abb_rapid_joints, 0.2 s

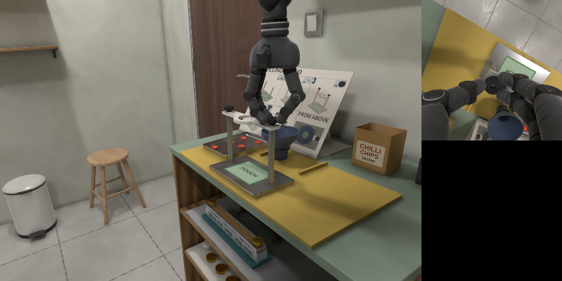R joints 112 41 -118 92 -75 15 47, 839 -325 208, 1 0 -100, -4 100 0, 17, tips 0 -21 176, 15 19 178, -15 18 177. Torso joints 726. Base. Camera 232 -606 386, 74 58 -34, 60 -80 -5
MoveAbsJ [111.6,40.5,-118.2,92.1,-75.3,14.9,47.1], vmax, fine, tool0;
g_MoveTo 17.3;
Set_thumb [0.0,-21.1,176.0];
Set_index [15.2,19.1,177.7];
Set_middle [-15.2,18.3,177.1];
Set_torso [726.0];
Set_base [0.0,0.0,0.0];

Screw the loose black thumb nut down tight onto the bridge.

MoveAbsJ [110.2,41.3,-115.7,92.4,-76.7,13.7,70.9], vmax, fine, tool0;
g_MoveTo 2.4;
Set_thumb [0.0,-12.4,172.8];
Set_index [15.2,13.0,175.7];
Set_middle [-15.2,13.9,175.6];
Set_torso [727.1];
